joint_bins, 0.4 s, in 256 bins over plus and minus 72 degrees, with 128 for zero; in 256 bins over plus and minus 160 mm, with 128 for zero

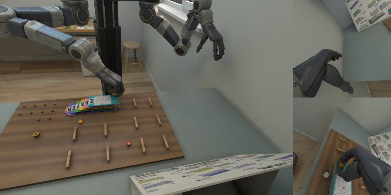R joints 60 89 -104 109 94 -41 -17, 433 -142 871, 0 -1 -100, 50 87 -1, 14, tips 15 33 123, 24 61 125, 7 63 125, -9 40 63, -21 39 57. L joints 48 58 -30 106 38 -111 13, 495 337 1033, 4 1 -100, -99 -10 -4, 96, tips 15 12 123, 21 -106 124, 4 -106 125, -13 -107 122, -28 -104 102. Torso joints 526. Base. Camera 1000 -305 1311, -67 41 -62, 47 88 8

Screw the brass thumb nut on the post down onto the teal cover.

126 128 123 144 65 121 224 1 128 130 127 127 127 128 127 126 127 128 128 124 128 129 125 128 127 127 129 127 129 128 255 128 128 128 128 128 128 128 128 128 128 128 128 128 128 128 132 128 128 128
